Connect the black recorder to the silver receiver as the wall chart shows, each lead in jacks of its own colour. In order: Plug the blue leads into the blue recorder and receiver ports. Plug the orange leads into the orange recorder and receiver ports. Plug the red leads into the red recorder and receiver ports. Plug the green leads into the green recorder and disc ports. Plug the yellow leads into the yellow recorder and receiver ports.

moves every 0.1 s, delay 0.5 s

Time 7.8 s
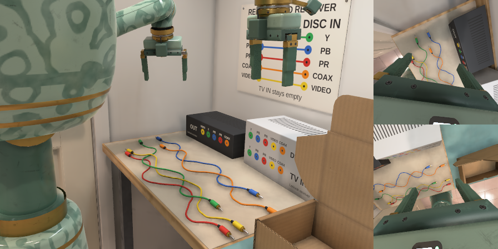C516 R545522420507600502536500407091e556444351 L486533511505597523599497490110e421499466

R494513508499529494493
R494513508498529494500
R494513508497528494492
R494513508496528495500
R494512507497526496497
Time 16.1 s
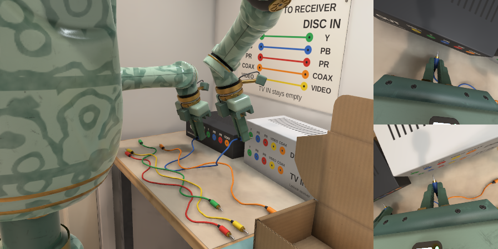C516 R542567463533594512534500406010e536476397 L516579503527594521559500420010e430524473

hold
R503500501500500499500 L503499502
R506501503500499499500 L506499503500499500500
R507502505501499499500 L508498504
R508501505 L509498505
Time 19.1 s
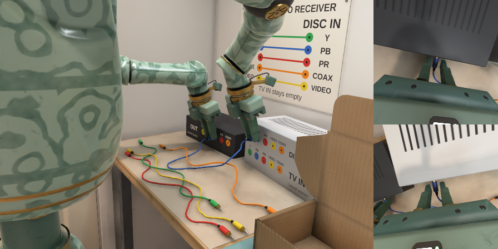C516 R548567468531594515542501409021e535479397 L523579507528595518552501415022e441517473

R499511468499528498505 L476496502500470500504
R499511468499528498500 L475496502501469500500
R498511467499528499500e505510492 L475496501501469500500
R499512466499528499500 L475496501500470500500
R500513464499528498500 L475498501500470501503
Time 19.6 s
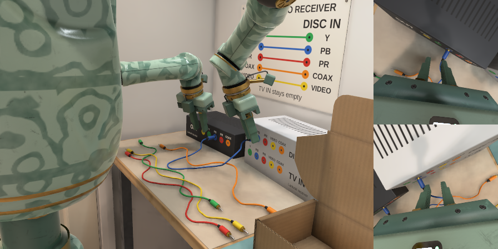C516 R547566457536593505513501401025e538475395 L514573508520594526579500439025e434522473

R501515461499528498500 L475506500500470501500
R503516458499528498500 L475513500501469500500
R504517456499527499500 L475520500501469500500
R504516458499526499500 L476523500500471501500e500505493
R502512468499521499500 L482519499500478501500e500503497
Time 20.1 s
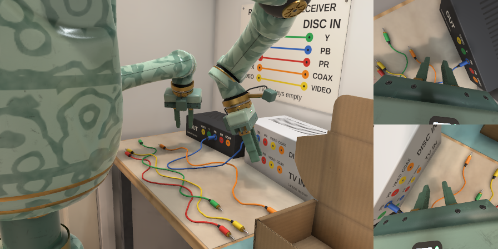C516 R546572439536592485461500408030e541479391 L500571509503594533600499491032e430527468

R501508479499514500500 L488513500501485500500e500501497
R500504489499506500500 L493506500501492500500
R500501496 L497501499500498500500
R500499500500500500500
hold
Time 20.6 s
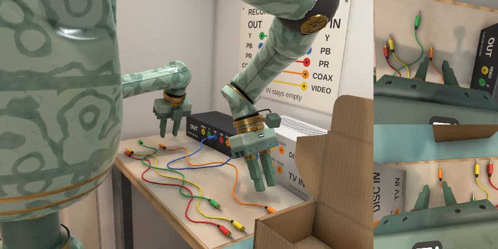C516 R548581417526591467421500439030e546485381 L487580509485594530589500545032e431531461

L500500500
hold
R500503498 L499503501500500500496
R502508495 L498508504
R503513493500501500495 L497513505500501500500
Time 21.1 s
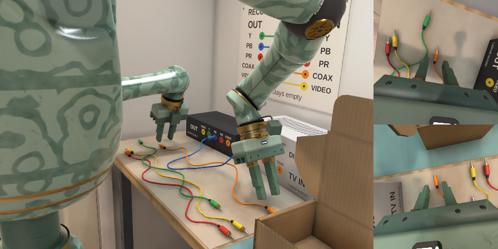C516 R548583413523591464416500446030e547486378 L485582509482594529584500554032e430531460

R503516493 L496516505500501500497
R502515494 L497515504
R501510497 L499510502
R501505500500500500474 L500505500500500500475
R500502500
hold
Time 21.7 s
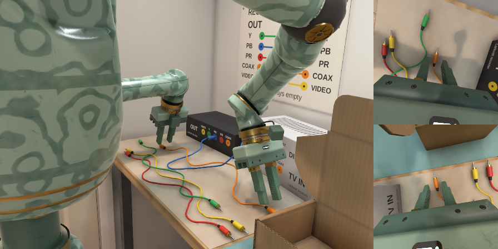C516 R549586411522591464416500446025e547488377 L484586511482594529585500553028e430531461

hold
R498498499 L499498499
R498493500500499500500 L499492499500501500500
R501485504500495500500 L503481498500507500500
R502479509500488500500 L509471496500515500500
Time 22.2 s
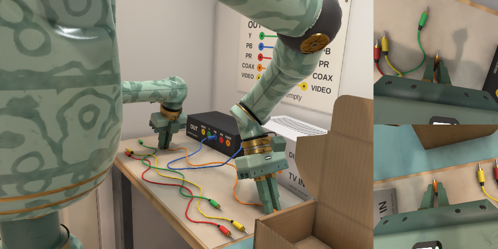C516 R550590410523591464415500447010e546492377 L484590512482594529585500553010e430530462

R502477515500481500500 L514468494500522500500e495501502
R502479520500476500500 L519470492500527500500e496500506
R502481523500473500500 L524477489499530500500e499498507
R503481524500472500500 L530487485499530500500e503495507
R503481524500472500500 L534495483500530500500
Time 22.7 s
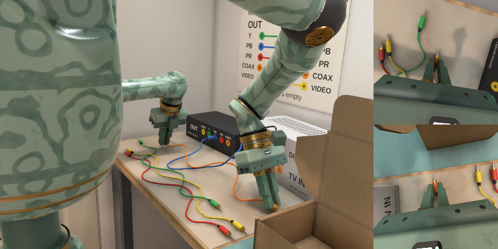C516 R550586411525591466419500442010e547489377 L485585511484594531588500547010e429531462

R502481524500472500500 L536499482500530500500
R502481524500472500500 L536500481499531499500
R502481524500472500500 L536499481499531499500
R501481524500472500500 L536500481500531499500
R500482523500472500500 L536500480500530499500
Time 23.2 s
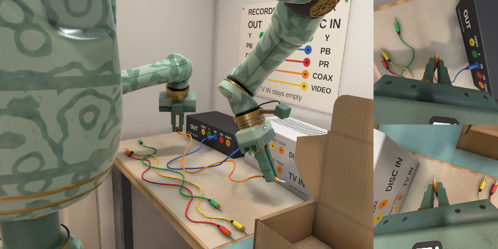C516 R551575423538591481455500411010e548479381 L498573505501594534600500496010e428531464

R500489520500474501500 L532504482499529499500
R502500516501477501500 L525511486499526500500
R502509510501483500500 L516516492500521499500
R501513504500489500500 L508516497500514499500
R500511502500494500500 L502512500500507500500
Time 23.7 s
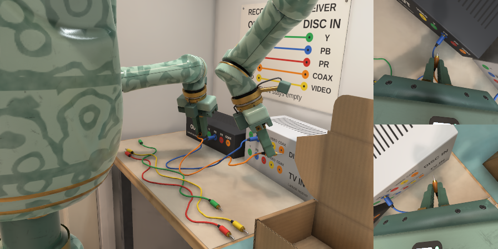C516 R552565436543590502507500400010e548469383 L517573495520594528581501441010e434526467

L500505500
hold
R499499499500500500500
hold
R502500500501500499500 L501499500
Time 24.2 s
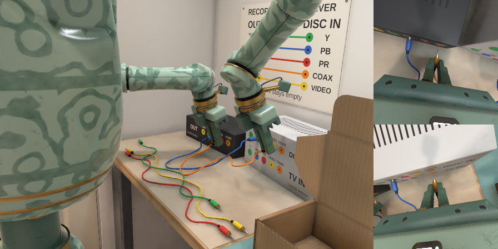C516 R553568442539591516539500408010e549469382 L527580490529594518553500415010e440522468

R505500502501500497500 L504499502
R507500503501500496500 L506499503500501499500
R508500503501500497500 L507499504
R508500503 L507499505500500500500
R509499504 L508499505
R513499505 L510499505
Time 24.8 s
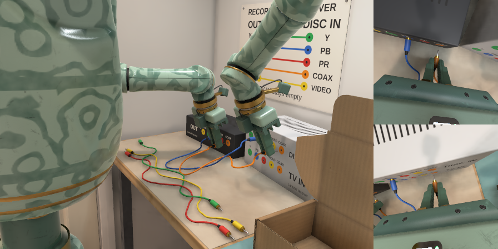C516 R553568442539590517540500408010e549470381 L527580490529594518552500415010e440521468

R513500505 L512499506
R513500505 L512499506
R512500505501500499500 L511499507
R513500505 L508498507
hold
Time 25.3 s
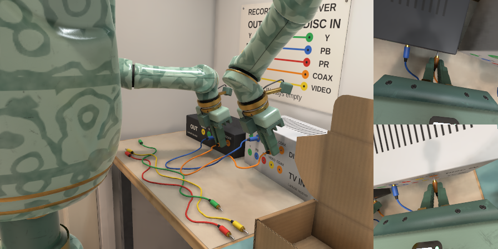C516 R557568444542589518540500408010e548471382 L531580492529594518552500415010e445518467

hold
hold
L506499506501499499500
L508499506501498499500
L509499506502497499500
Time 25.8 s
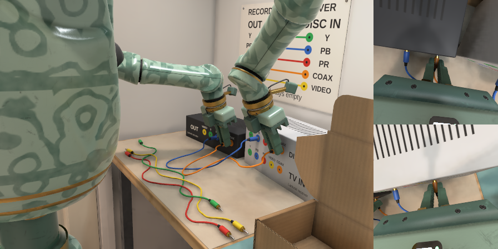C516 R559568445541589518540500408010e548471382 L534580493528594517552500415010e451513466

L509499506502497499500
L509499506501498499500
hold
hold
hold
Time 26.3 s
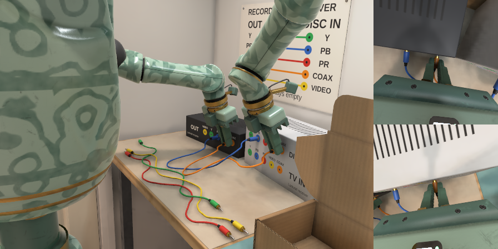C516 R559568445541590518540500408010e548471382 L536580493528594517554499416010e453512465

R506500502501500499500 L503499502501500499500
R501500500500500499500 L500499500500500500500
R500500499
R500500500500500500511 L500499500500500499512
hold
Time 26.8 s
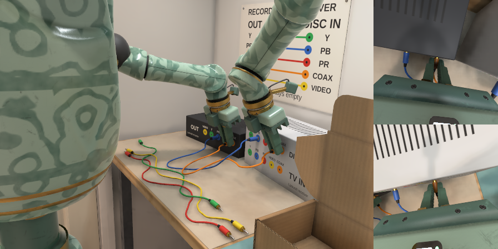C516 R559568445541590518540500408010e548471382 L536580494527594518556500417010e455509464

L500500500
hold
R499498499 L499499499
R497494498 L497494498
R495489497500501500500 L495488498500499500500
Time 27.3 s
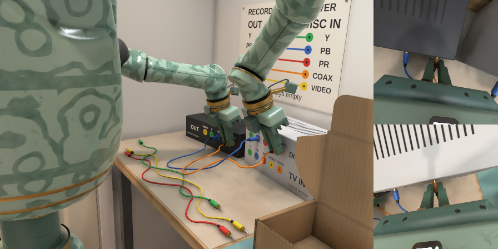C516 R559568445541589518540500408022e548471382 L537580494527594518556500417023e454511465

R490485492500505500500 L486484497500494500500
R484483484500511501505 L476482497500487500500e474518509
R480484476499518501500 L465485498500479500500e470522506
R479487470499524502500 L458488499500473500500
R478490467500528502500 L454491499500470500500
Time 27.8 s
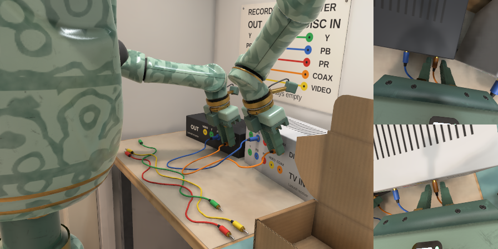C516 R559567445541590518540500408021e549470382 L536579493527594518556500417022e452512465

R477490466500529502505 L454491499500469501500
R476492466499529503500 L454491499500469501500
R476497466500529503500 L453493498500469501500
R475510465500529502500 L450501498501469501500
R475523465500529502500 L447509498501469501500
